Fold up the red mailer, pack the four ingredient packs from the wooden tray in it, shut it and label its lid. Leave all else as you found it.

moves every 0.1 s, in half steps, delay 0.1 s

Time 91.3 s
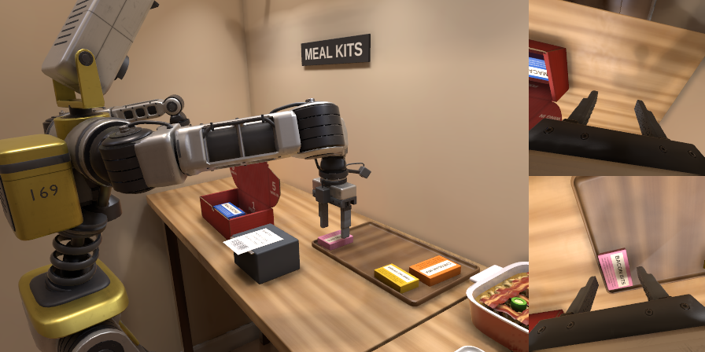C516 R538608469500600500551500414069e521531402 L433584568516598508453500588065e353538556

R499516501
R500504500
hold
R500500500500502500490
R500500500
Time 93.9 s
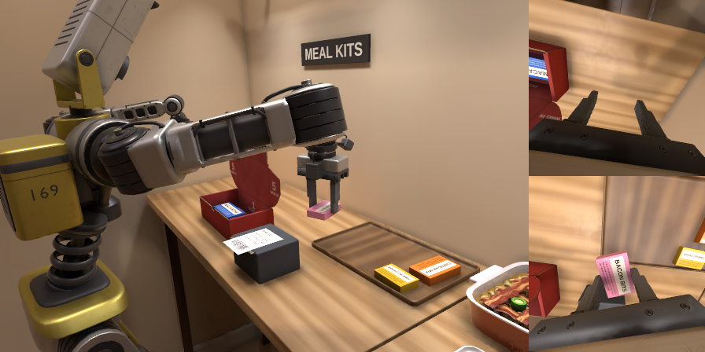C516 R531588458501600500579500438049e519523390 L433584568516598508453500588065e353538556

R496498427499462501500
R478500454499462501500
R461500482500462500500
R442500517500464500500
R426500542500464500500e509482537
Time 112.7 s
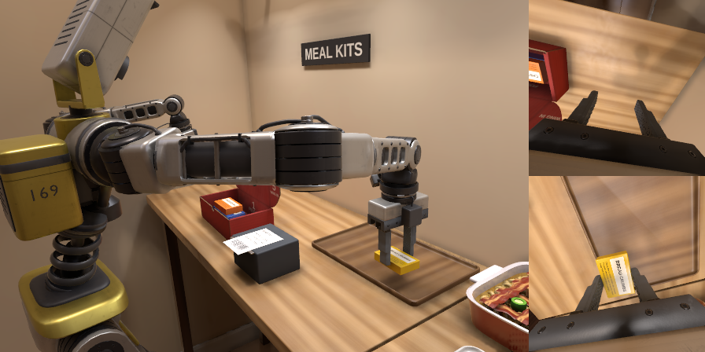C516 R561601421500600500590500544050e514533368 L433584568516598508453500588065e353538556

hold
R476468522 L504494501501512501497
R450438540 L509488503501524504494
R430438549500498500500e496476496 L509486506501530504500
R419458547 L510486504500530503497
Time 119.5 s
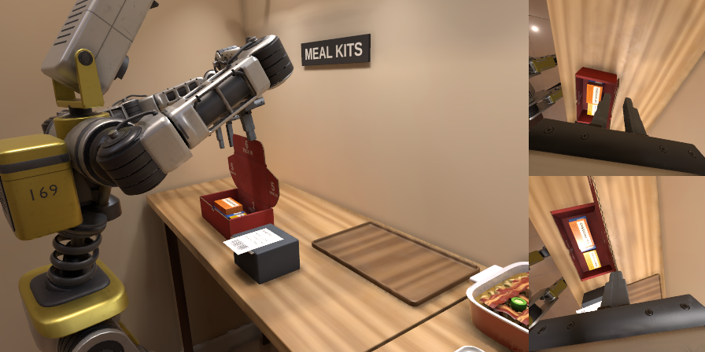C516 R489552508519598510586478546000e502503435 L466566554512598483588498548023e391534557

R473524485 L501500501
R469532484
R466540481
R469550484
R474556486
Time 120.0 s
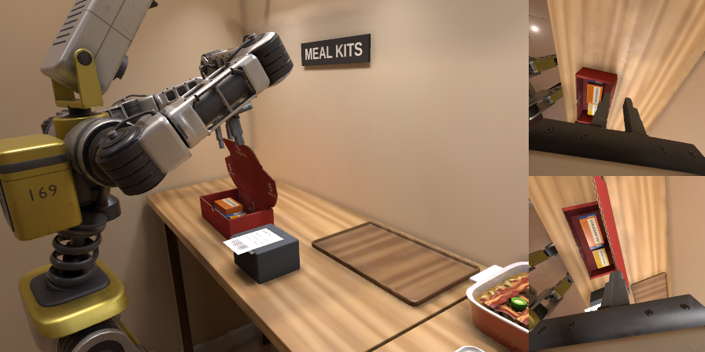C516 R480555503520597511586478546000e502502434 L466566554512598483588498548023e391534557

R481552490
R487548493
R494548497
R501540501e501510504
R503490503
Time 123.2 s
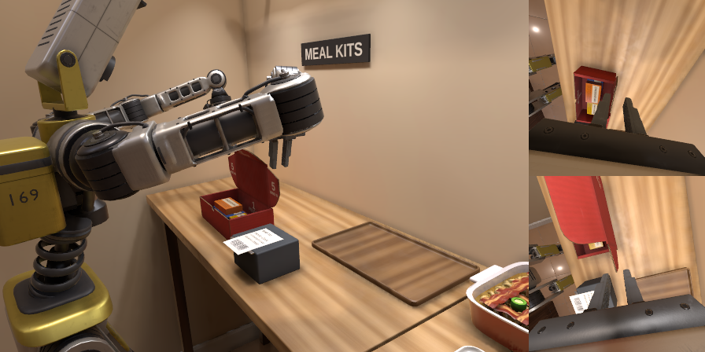C516 R506566483488598517588503547024e511519402 L468566554511598482588499547023e394533549

R520500528 L516500524 B484500494
R520500528500498500500 L515500525500498500500 B484500495
R520500528 L515500525 B485500495
R519500527501498499500 L515500525500496500500 B486500495
R517500525 L513500524 B487500495
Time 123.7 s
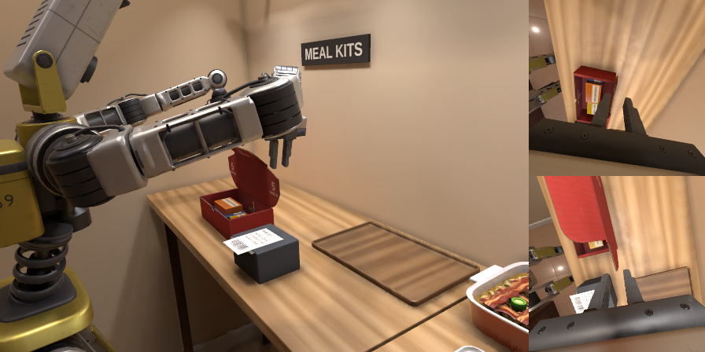C516 R506566483488598517589503546024e503520403 L468566554511598482589498546023e396531541

R515500522500498500500 L510500518 B488500495
R513500521 L509500517 B490500496
R510502518 L506500517501498499500 B492500497
R507500515500498500500 L503500514 B494500498
R503500511 L502500510500498500500 B495500498
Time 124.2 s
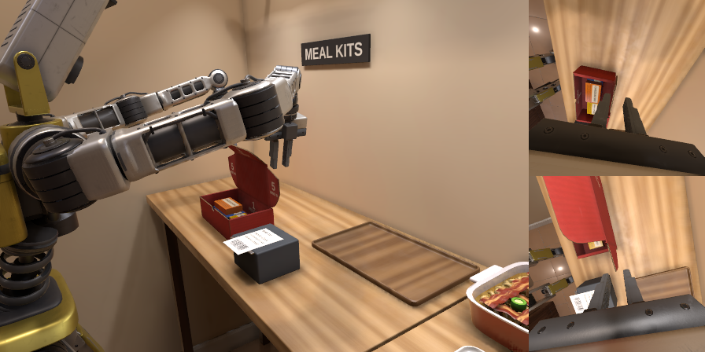C516 R506566483488598517589503546024e495521405 L468566554512598482588498547023e398530534

R502500507 L500500506
L499500501
R500500503 L497500503
hold
hold
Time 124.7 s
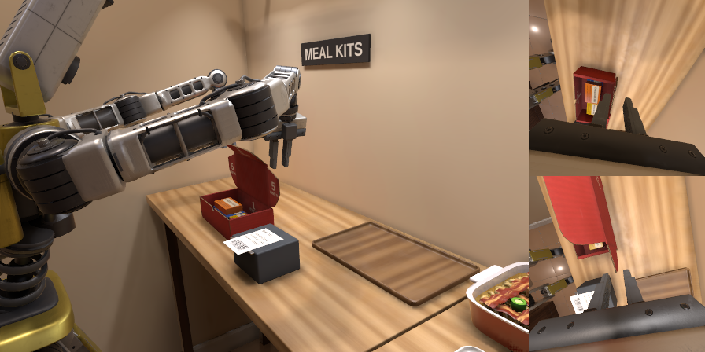C516 R506566484488598517588503547024e494521405 L468566555512598482588498547023e398529533

R500500500
hold
hold
R493528504500498497500 L498528493499500501500
R487556507503498494500 L498556487499500504500
R489556509 L501556490
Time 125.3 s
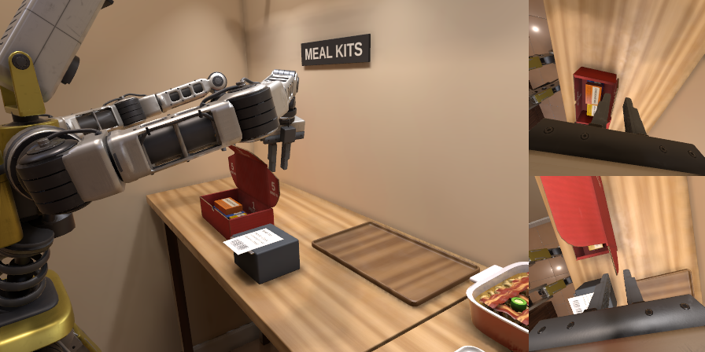C516 R505570485489598517588502547024e494522405 L467570554511598482588499547023e398531534

R494538506 L504536493
R497518503 L501518496
hold
R500500500
R500500500500500500490 L500500500500498500490
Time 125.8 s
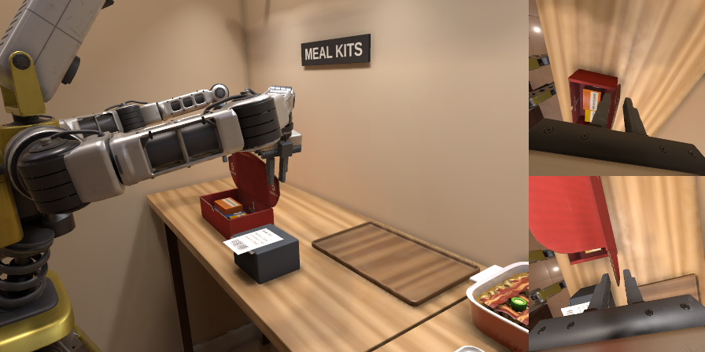C516 R504577486490598518588500547024e495526405 L468577552510598482588500547023e397536534

hold
hold
hold
R500500500500500500486 L500498500500500500486
hold
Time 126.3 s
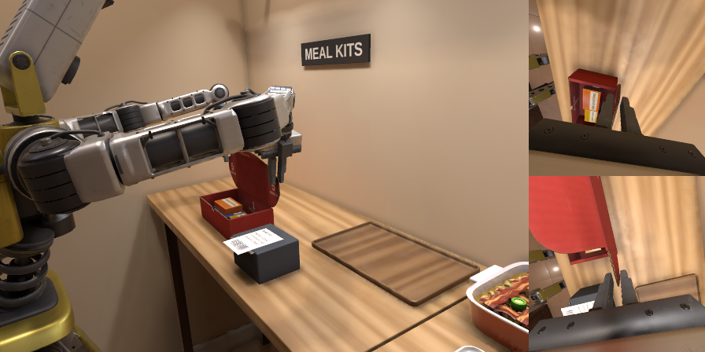C516 R504577486490598518588500547002e495526405 L468577552510598482588500548002e397536535

R499500499500502500500 L500500500500498500500
R494500497500516500500 L494500497500484500500
R489500495500530500500 L487500493500470500500
R486500495500536500500 L486500492500464500500
R486500495500538500500 L487500490500462500500
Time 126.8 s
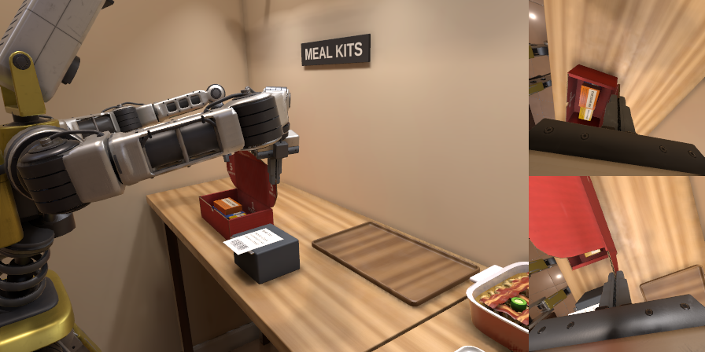C516 R502577485493598520594500533002e496525403 L466577551513598484579500561002e393537537

R486500495500540500500 L490500490499460501500
R486500497499540501500 L491500489499460501500e475496512
R487500499499538501500e499494501 L491498489500462500500e473496510
R486500500500538500500e497484500 L490498487500462500500
R484500499500540500500 L493500487500460500500
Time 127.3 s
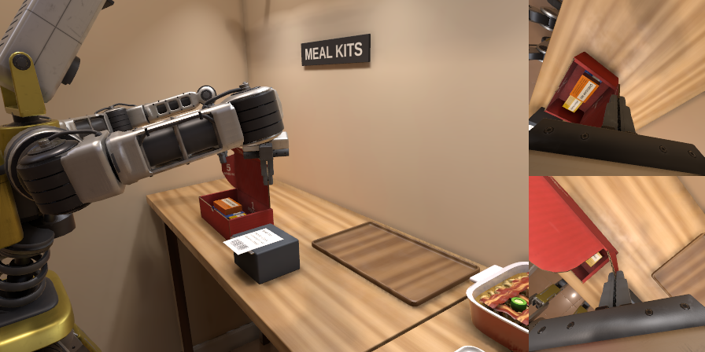C516 R498577484501598521600500498002e496523401 L463577548518598489553500585002e385538540

R484500502500540500500 L494500486499460501500
R486500503499538501500 L494500486499462501500
R485500505500538500500 L494500486500462500500
R485500505501538499500 L495500485500462497500
R483502503503538497500 L494500483501462496500
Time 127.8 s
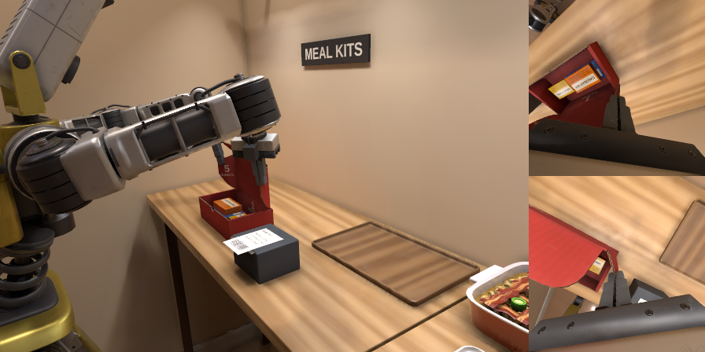C516 R494577485509598520592499462002e495519402 L462577545521598497518499598002e380539542

R482504505504538493500 L493502482503464491500
R480504503506536491500 L493504482503464489500
R480506503508536491500 L493504482503464489500
R480508503510536490500 L494506480503466486500
R479510505513534487500 L493510482504466482500
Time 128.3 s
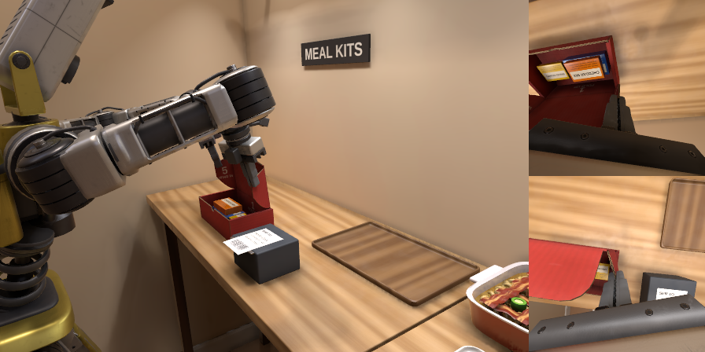C516 R489578486523595520574497432002e493515405 L460578540529595508484496599002e374540543

R479510505514532486500 L491510480504468479500
R480512503515530484500e485484521 L491512480504470479500
R480514503515528484500 L493514482502472477500e472508503
R480516500518524481500 L491516483504476476500
R482518499519520480500 L488518486507480473500
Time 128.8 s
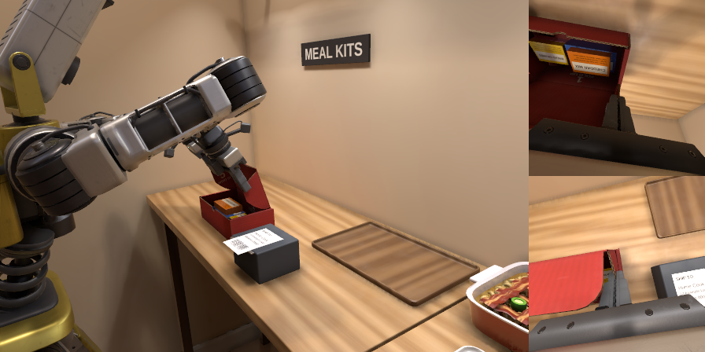C516 R484582487543587524551499414002e489511411 L458581535544587523456498590002e366543544

R482522496519512474500 L486524489509488470500
R484526493518504470500 L484528490514496469500
R486528492516502469500 L484528493516500469500
R487526493515502470514 L487526493515500470500
R493516496510500481500 L491518494510500481500
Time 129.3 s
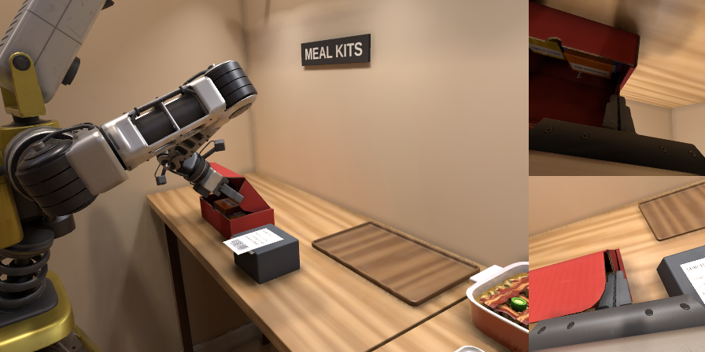C516 R479588485566566535545502411002e485513420 L454588532566566537450502586002e354550544

hold
hold
R497498500
R489490495e494488503
R479480488499498501500
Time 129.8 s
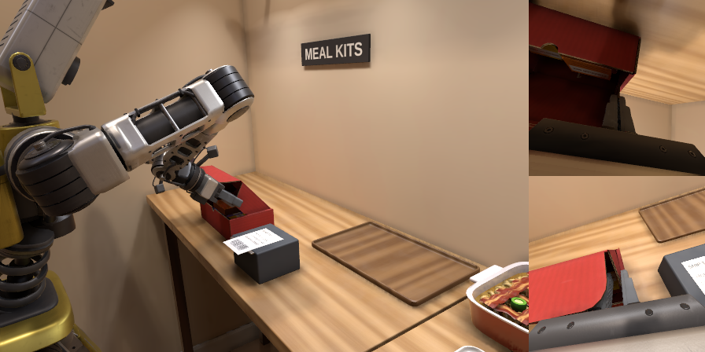C516 R478589485570562537545502411016e483515423 L453589531569561539450502586002e351553543

R476476476493488504500
R480476466486476509500
R485476466483470509500
R491474472483470509504
R498470479482470510500
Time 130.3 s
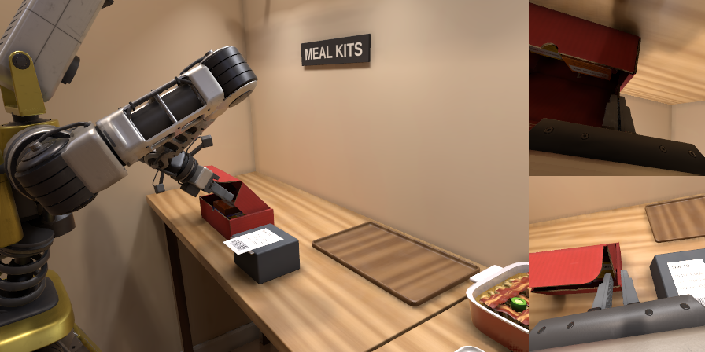C516 R473582478559569542561496421016e485507415 L453589531569561539450502586002e351552543

R505468489482470510509e512468430
R515466495482470510500e507474432
R523464502482470510504e507482438
R524464507483470512500e506488448
R523464508485470510505
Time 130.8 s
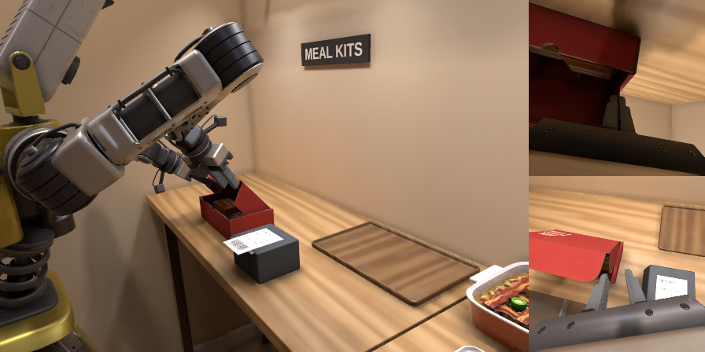C516 R476573476539581543581492442029e488500396 L453589531569561539450502586002e351552543

R517468511483470509500
R510472515482468510505
R503478523482468510500
R498482526483470509504
R489486531483470509500
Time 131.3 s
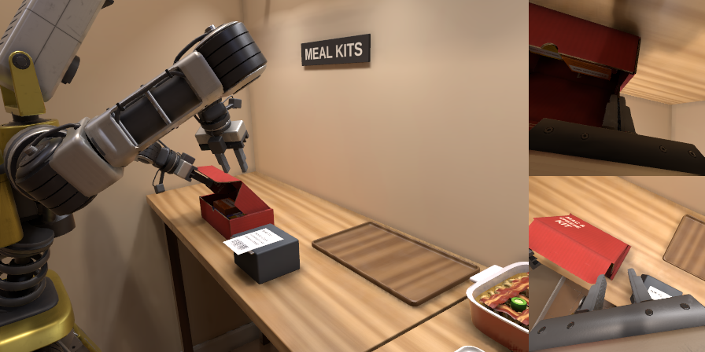C516 R479565480518591538595494469043e490501391 L453589531569561539450502586002e351552543

R484490537483468509505
R480494541483468509500
R477496541482470510504
R475500543482470510500
R475504543483470509505
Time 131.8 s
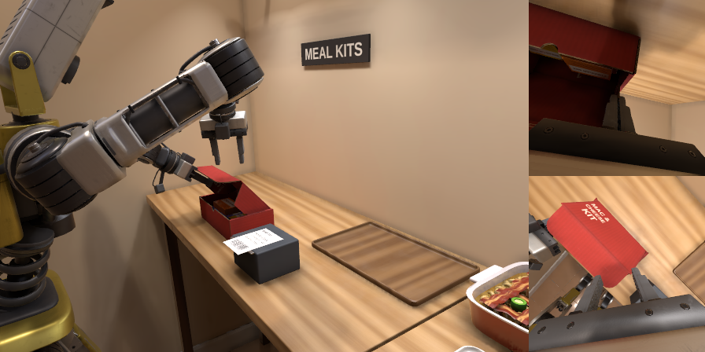C516 R474563491500597524600500498052e488505405 L453589531569561539450502586002e351552543

R478508540483470509500
R479514539485470510504
R481520537485470510500
R482526536483470509503
R485530530483470509500
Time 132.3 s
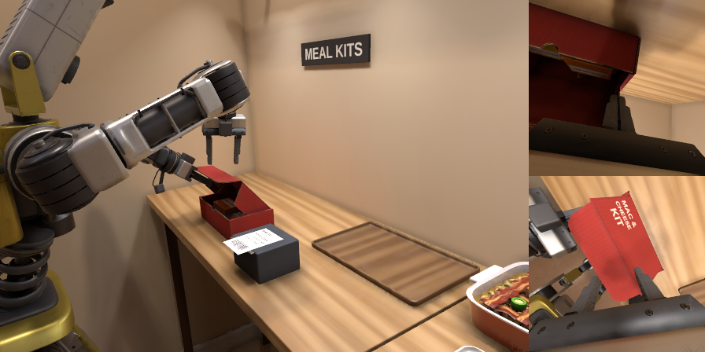C516 R468566501486599506596512526064e481512424 L453589531569561539450502586002e351552543

R488534521485470510500
R493536510486474509500
R497532503489478506500
R500518500494488503500
R500506500
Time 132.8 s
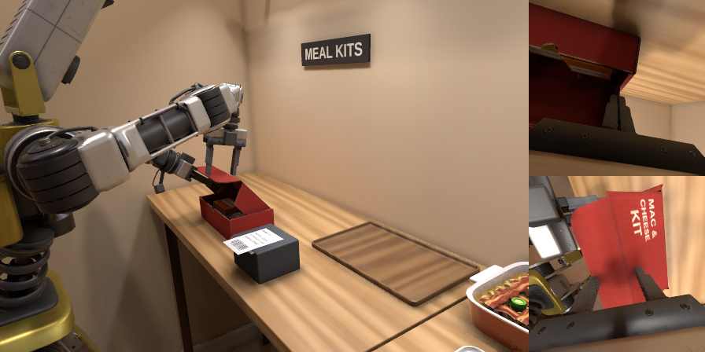C516 R465575505479597489586524546064e471523439 L453589531569561539450502586002e351552543

hold
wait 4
R501500501
R503500503
hold
hold
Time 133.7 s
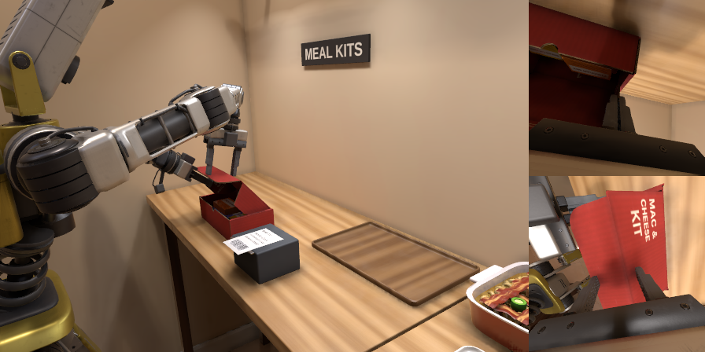C516 R465575505479597489586524546064e470523440 L453589531569561539450502586002e351552543

L500502500499500501514
hold
hold
L501498501
L500496500
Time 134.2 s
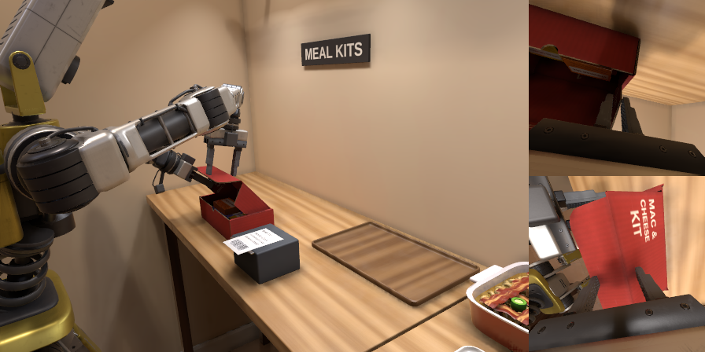C516 R465575505479597489586524546064e470523440 L453590531568562538450502586016e351552543

L489488495
L476480491499502501500
L463476495490504510500
L455476504479506519500
L465484513474506525500
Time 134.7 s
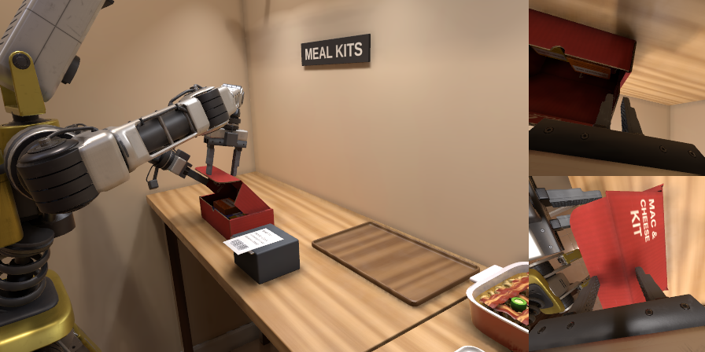C516 R465575505479597489586524546064e470523440 L448586530567565535451503587016e347549543

L482490522474506527494
R500502500 L506500528474508527500
R500502500500500497500 L525508535472508526500
R500506500507500487500 L533512538472506526500
R500510500512500476500 L536514535472506526497
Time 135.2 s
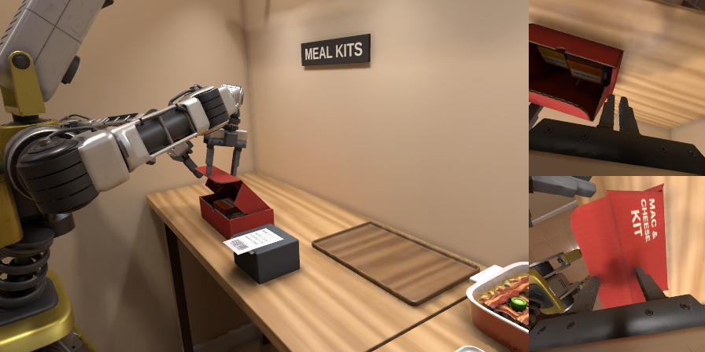C516 R465575505480597489586523546064e470523440 L446584537550586512454514588009e348544544

R500512500516500471500 L540518525472508526500
R500512500516500471500 L543522516474508525495
R500510500514500474500e505470483 L545528508475506526500
R500508500510500479500e498472487 L545534499475506526500
R500508500510498481500 L539540494479504522500
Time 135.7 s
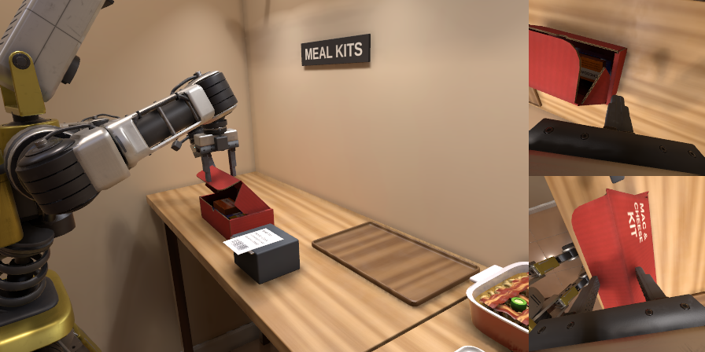C516 R465578505504600503588495547064e475516433 L457589543527595485456526586000e371545544

R500508500511498480500 L530544495485502516500
R500510500512500476500 L516544498492502509500
R504512501515500473500 L506536500
R504514501515500470500 L500520503
R507518504514500471500 L500520503
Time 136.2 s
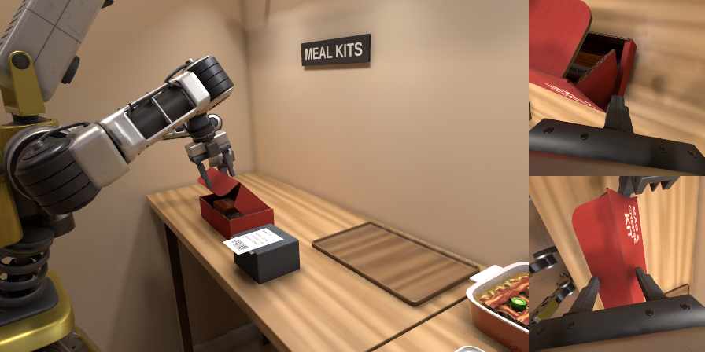C516 R465580505525596514584471546064e473509431 L464599541515595472455532584000e386549539

R510524507511500480500
R516528510
R520532511497500503500
R520534511492500511500
R513534507490500516500
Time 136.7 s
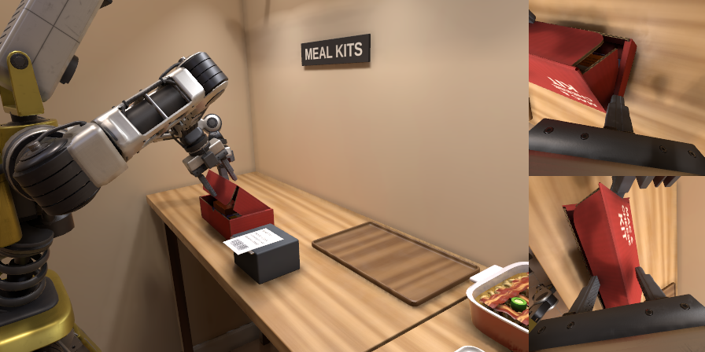C516 R468586507538590521579457543064e472509433 L464599541516595472455532584000e386549539

R504532501492502517500
R496538499489502520500
R494540497488500521500
R496532499488500521500
R494520497489500523500
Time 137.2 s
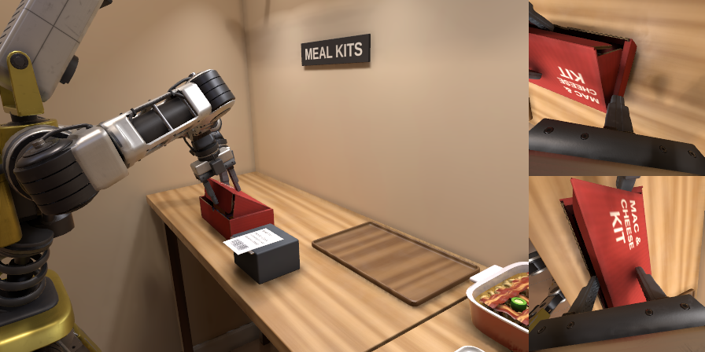C516 R468593507525596513584472546065e474517434 L464599541516595472455532584000e386549539

R486500492489500520500
R473484485490500519500
R464494482492500517500
R466512484493500513500 L500518503
R476530488494500509500 L499502504507498504500e500486503
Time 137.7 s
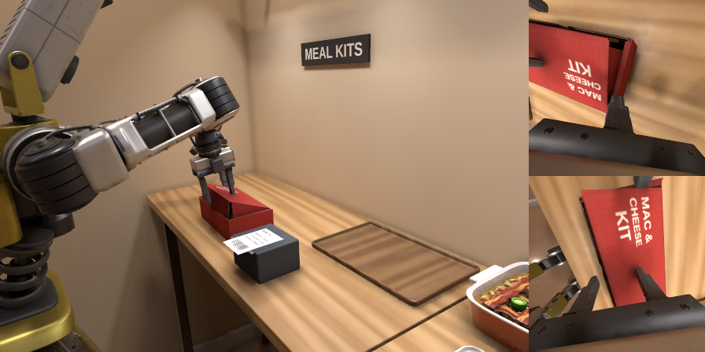C516 R462592503509599505587489548064e476520433 L464599541515595472455532584000e386549539

R487534496 L494484509513498507500
R494532497 L482458519519498510500
R496524499 L469438529523500511500
R499502499499502496500 L453442540524500512500
R503476494497504489495 L444456546523500514500
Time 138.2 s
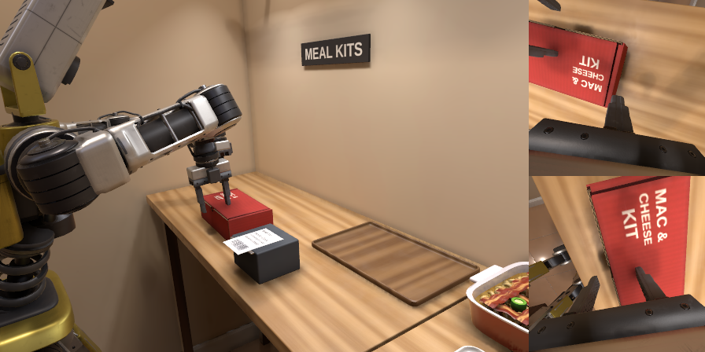C516 R460599502507600504588492548064e476523434 L460591545509598484453518587000e385542540

R508458480497504480500 L447466543520500511500
R512454462498506473496 L458476532514500508500
R517468436498508468500e493432476 L478488517507500504500
R518484415497508466497
R518492403495508468500 L500500500
